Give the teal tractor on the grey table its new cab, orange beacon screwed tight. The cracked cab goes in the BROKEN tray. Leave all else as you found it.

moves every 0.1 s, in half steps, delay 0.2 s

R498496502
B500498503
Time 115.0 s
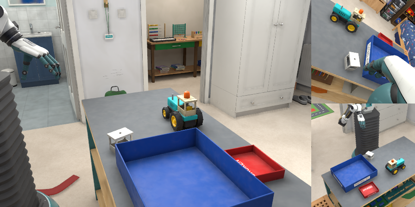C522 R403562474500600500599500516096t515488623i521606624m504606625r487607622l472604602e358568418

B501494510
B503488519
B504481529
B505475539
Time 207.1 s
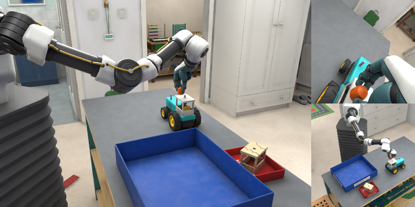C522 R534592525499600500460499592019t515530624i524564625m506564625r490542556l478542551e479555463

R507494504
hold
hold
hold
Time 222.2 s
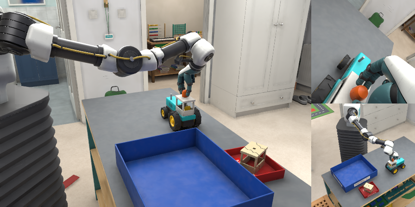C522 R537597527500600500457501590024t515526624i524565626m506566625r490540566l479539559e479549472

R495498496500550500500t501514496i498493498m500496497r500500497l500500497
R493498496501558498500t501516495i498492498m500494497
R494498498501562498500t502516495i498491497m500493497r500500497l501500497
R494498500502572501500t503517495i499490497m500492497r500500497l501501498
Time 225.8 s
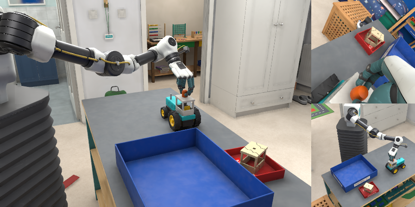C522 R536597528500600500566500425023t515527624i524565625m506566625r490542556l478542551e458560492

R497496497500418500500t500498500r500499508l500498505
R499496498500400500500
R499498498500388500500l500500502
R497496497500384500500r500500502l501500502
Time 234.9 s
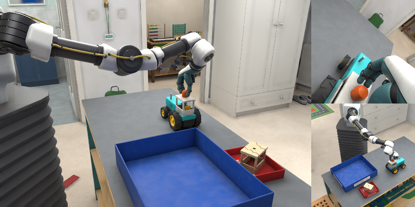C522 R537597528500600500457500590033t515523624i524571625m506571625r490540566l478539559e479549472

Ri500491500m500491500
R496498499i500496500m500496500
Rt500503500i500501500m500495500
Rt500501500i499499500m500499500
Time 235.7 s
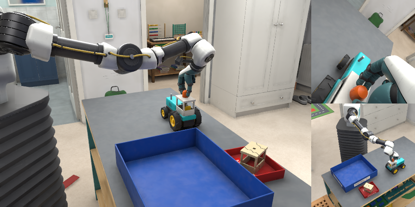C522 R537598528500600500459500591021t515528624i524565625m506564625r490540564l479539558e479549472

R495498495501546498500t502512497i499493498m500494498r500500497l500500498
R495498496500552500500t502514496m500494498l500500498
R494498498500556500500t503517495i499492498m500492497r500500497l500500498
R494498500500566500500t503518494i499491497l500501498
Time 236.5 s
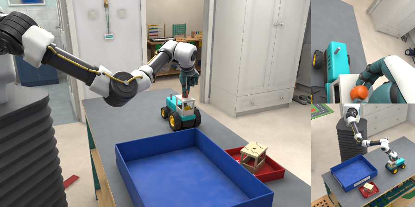C522 R536598527500600500539500592019t515529624i524563625m506563625r490541558l478541552e474570450

R496498501500606500500
R498500501500612500500
R498498501498616499500t504519494r499501499
R498498501498616499500
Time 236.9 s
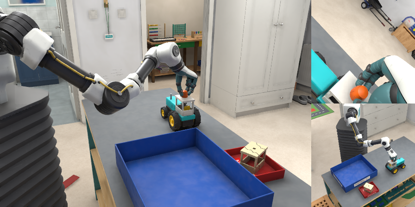C522 R536598528500600501586500551019t515529624i524563625m506563625r490542557l478542551e467577455

R498500501498612499500
R498498501498608499500
R498498501496592499500
R498498499496572499500
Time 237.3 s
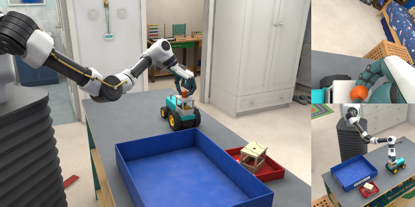C522 R536598528500600501596500473019t515529624i524563625m506562624r490542556l478542550e459576476

R498498499498558499500
R498498499499556502500
R496498499499544502500
hold
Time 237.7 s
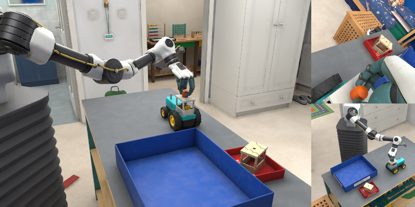C522 R537598528500600500567500426019t515529624i524563625m506562624r490542556l478542550e458558494

R496498499500506500500
hold
hold
hold
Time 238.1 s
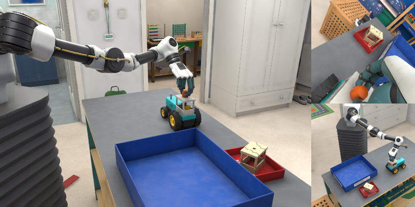C522 R536598528500600500559500419018t515529624i524563625m506562624r490542556l478542550e459553496

R496494499t502510498i499495499m500496499
R496490499t501500500i500499500m500499500
R496490499498492499500t500498500i500502500m500502500
R496492499500482500500t500496500i500504500m500504500
R495494496500462500500t500495500i500507500m500507500r500499502l500499501
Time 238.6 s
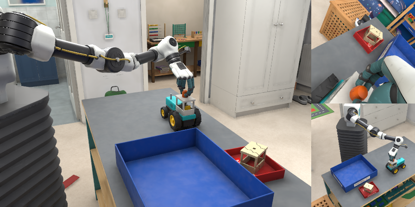C522 R536598528500600500559500419020t515528624i524564626m506563625r490542556l478542550e459553496

R495494496500442500500m500507500r501497503l501498505
R495496496500432500500t500498500r500499506l500499504
R497496497500420500500i499501500r500499504l501498506
R497496497500404500500m501500500r500500503
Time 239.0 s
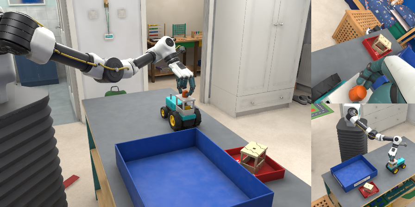C522 R536597528500600500581500442033t515522624i524570626m506570625r490540559l478540553e458568487

R497496495500390500500r500500502l501499504
R499494498500386500500r500500502
R499496498502384501500r500500502
R498496499502384501500r500500502l500500501
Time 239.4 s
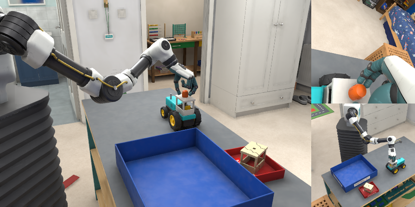C522 R536598528500600499600500508033t515522624i523571626m507571625r490540563l479539558e461578467

R498494499502390501500r500500502
R498494499502398501500
R499494498501404502500
R501494498501408502500
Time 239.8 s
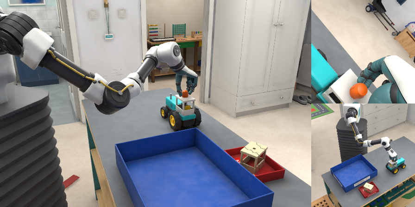C522 R536598528501600499571500571033t515522624i523571626m507571625r490540565l479539559e469575453

R501494498501410502500
R500494500502424501500
R498494499502442501500
R496496499500454500500
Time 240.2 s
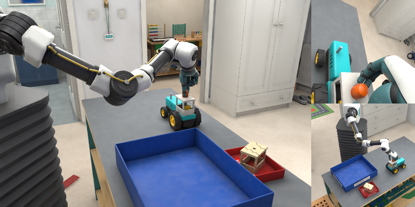C522 R537598527500600499512501599033t515522624i523571626m507571625r490540566l479539560e476566453

R497496497500460500500
R499496498500462500500
R499496498500464500500
R496494499501472498500
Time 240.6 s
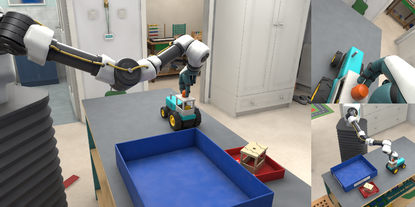C522 R537598528500600500472500596033t515522624i523571626m507571625r490540566l479539560e478555467

R492494500
hold
R493496494498500499500
hold
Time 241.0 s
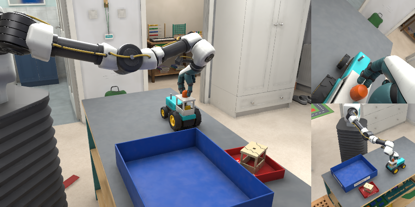C522 R537597528500600500457500590033t515522624i523571626m507571625r490540566l479539560e479548472

hold
R495498503t500501501i500497500m500498501
R495500505t500509501i500494500m500496501
Rt500504500m500495500
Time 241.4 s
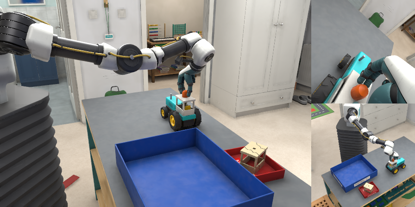C522 R537597528500600500457500590033t515522624i523571626m507571625r490540566l479539560e479548473

R494496498500502500500t500506500i500494500m500494500
R497496497500508500500t500504499i500498499m500498499
R495496495500518500500t501512497i499495498m499496498r500500498l500500498
R495498495501532498500t501517495i499493497m499495497r500500497l501500497
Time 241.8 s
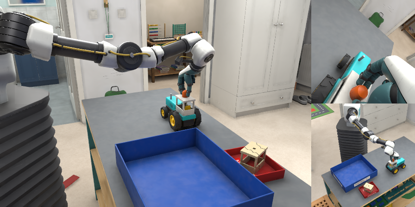C522 R537598529500600500457500590023t515527625i524566626m507566625r490540566l479539560e478546475

R493498496501544498500i499492498m500494498
R492496498500550500500i499491498m500494498r500500497l501501497
R494496500502552501500t503516495i499490497m500493497r500500497
R496498501502562501500t504519494i498489497m500492497l501500498
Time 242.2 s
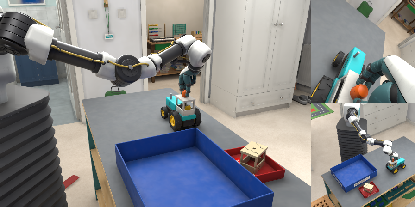C522 R537598528501600499482501598019t514530624i524566625m506564625r490540563l479539557e477561461

R496498501500576500500t503514496i498492498m500495498r500500497l500500498
R494496498500586500500l500500498
R494498500500592500500t503516495i499491497m499494498r500501497l500500498
R496498501501598498500t503518494i499489497m499492497l500501498
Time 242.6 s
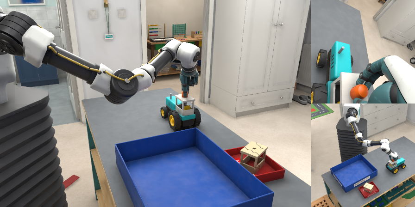C522 R537598528500600499522501598019t515530624i524565625m506564624r490540560l479540554e475567453

R496498501501604498500t503520494i498488497
R498498501500610500500m500492497r500501499
R498498501500616500500l500501499
R498498501498616499500t503520493r499501499
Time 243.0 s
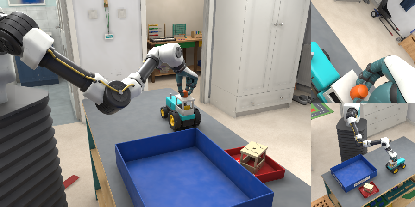C522 R536598528500600500584500554019t515530624i524565625m505563624r490541557l479541552e465578459

R498498501498614499500
R498498501498610501500
R498498501498596501500m500493497r500502499
R496496501498574499500
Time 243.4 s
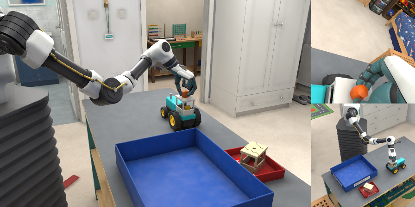C522 R536599529500600501597500477019t515530624i523565626m506563624r490542556l478541551e458573481

R496496499498558499500
R496498499499552502500t503517495i499490497m500495498
R496496499499548502500t503513496i499491497m500496498
R496496499500530500500
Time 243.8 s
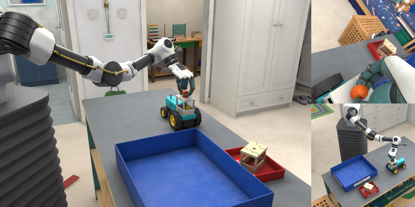C522 R536599529501600500576499435019t515530624i523565626m506563624r490543556l478541551e458563491

hold
hold
R496496499t503516495m500495498
Ri498490497
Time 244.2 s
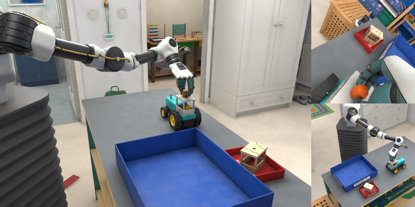C522 R536599529500600500559500419019t515530624i524565625m506563624r490543556l478541551e459552497

hold
Rt503514496i499491497m500496499
hold
Rt502511497i499493498m500497499
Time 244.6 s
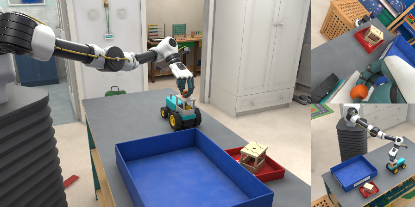C522 R536599529500600500559500420019t515530624i523565625m506563624r490543556l478541551e459552497

R497494497t501504499i499497499m500499499
R497490497t500499500i499501500m500501500
R497490497500494500500t500497500i500503500m500503500
R497490497500484500500t500495500i500505500m500505500
R497494497500466500500i500504500
